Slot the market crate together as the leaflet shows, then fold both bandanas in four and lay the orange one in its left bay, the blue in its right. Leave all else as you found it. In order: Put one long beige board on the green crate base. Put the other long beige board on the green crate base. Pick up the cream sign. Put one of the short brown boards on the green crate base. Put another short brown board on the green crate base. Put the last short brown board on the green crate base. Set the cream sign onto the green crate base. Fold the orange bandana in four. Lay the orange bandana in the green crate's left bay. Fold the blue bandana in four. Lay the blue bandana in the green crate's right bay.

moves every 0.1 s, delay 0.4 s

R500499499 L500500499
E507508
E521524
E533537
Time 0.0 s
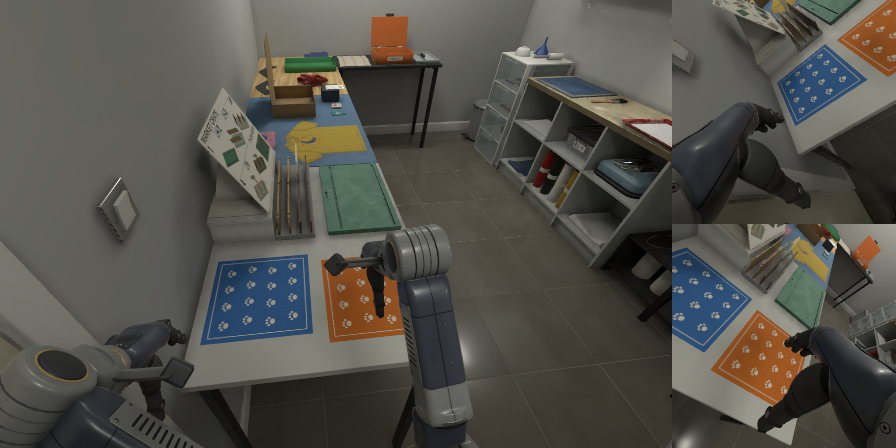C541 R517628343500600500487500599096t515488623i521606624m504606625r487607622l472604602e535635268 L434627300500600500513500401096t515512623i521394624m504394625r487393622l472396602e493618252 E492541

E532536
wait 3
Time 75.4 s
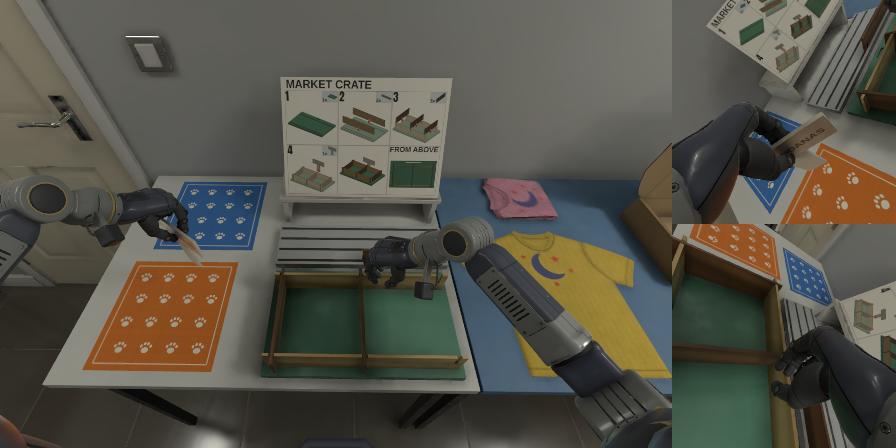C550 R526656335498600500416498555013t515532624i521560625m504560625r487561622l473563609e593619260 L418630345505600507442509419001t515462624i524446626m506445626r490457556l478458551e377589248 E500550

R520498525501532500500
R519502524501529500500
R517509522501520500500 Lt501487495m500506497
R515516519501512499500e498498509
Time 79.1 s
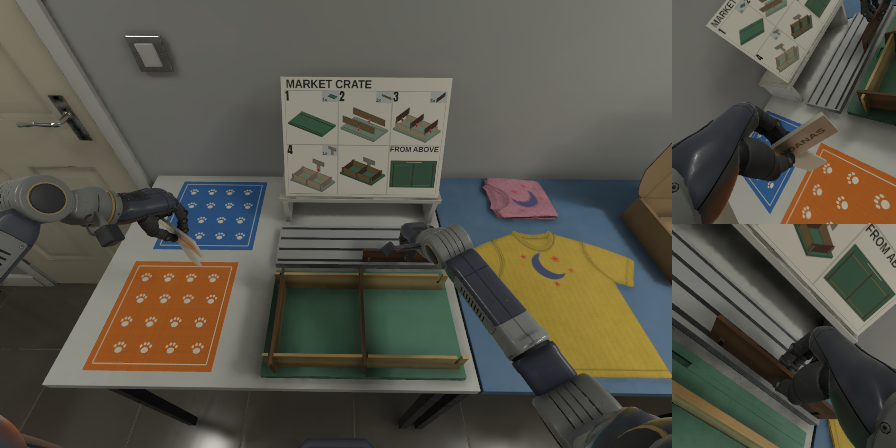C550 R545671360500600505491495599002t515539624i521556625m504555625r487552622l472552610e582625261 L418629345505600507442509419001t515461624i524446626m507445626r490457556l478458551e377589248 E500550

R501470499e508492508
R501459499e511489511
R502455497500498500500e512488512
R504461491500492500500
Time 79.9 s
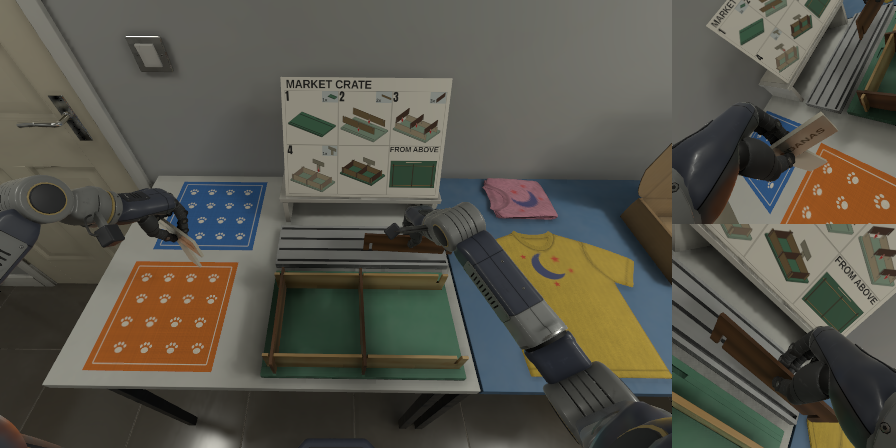C550 R545653360500600506490494599002t515538624i521556625m504554625r488551622l472552610e586622265 L418630345505600507442509419001t515462624i524446626m506445626r490457556l478458551e377589248 E500550

R512499471500470501500
R511500471499469500500e517491488
R511500471499469500500t499510497e516489493
R511500472499469500500
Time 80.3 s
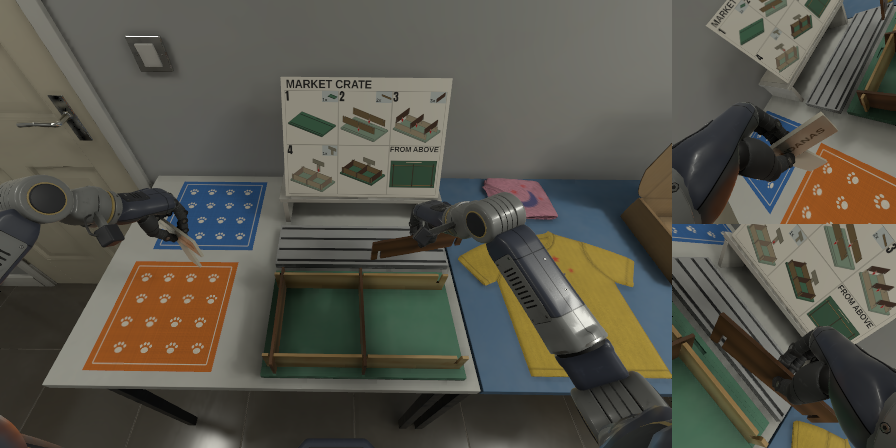C550 R548646352499600504460496592002t515538624i521556625m504554625r488551622l472552610e593619260 L418629345505600507442509419001t515462624i524446626m506445626r490457556l478458551e377589248 E500550

R511500472499469500500
R512501471499470500500
R511501471499470500500
R511500472499470500500
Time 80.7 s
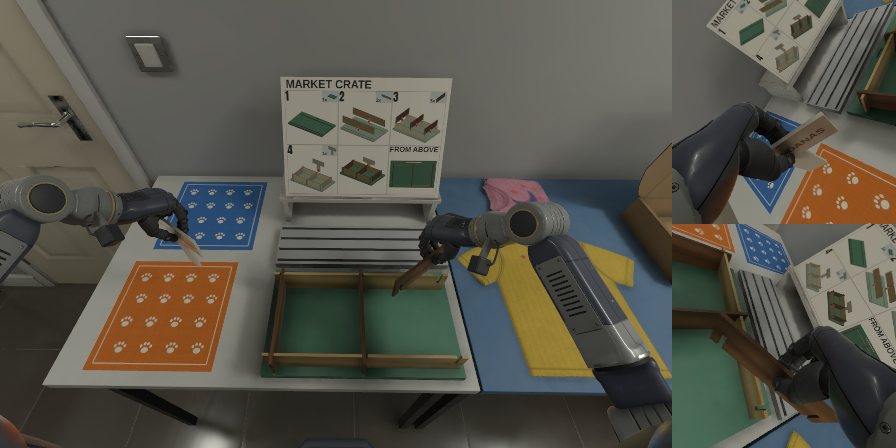C550 R552645340497600504424496565002t515538624i521556625m504554625r488551622l472552610e599617253 L418629345505600507442509419001t515462624i524446626m506445626r490457556l478458551e377589248 E500550

R511501473499471500500e509488505
R509505477499476500500
R506508483499483500500
R504508491499490500500
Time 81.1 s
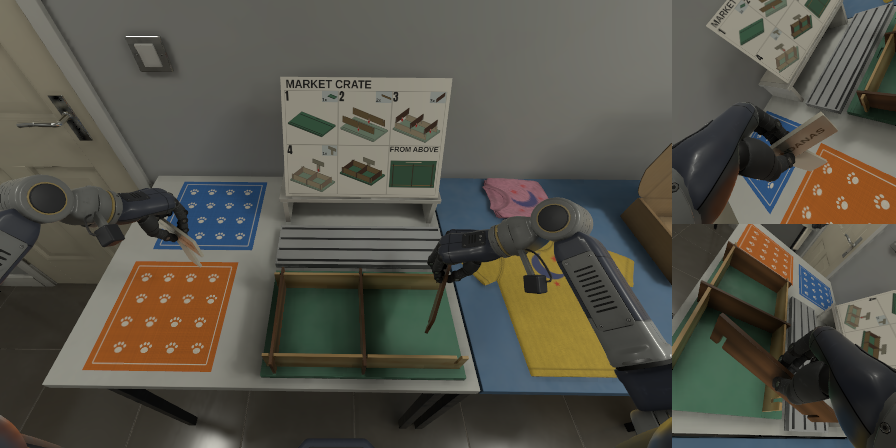C550 R556646327496600502403496524002t515538624i521556625m504554625r488551622l472552610e603614252 L418629345505600507442509419001t515462624i524446626m506445626r490457556l478458551e377589248 E500550

R502507496
R500504498
R500501499
hold
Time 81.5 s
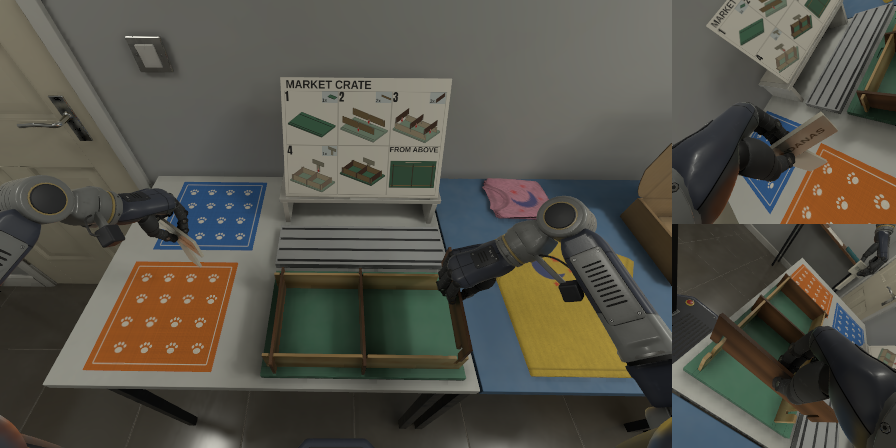C550 R560648318496600500401496489002t515538624i521556625m504554625r488551622l472552610e605611252 L418630345505600507442509419001t515462624i524446626m506445626r490457556l478458551e377589248 E500550

hold
R500501500
R500503501500501499500
R499506501
R499508500
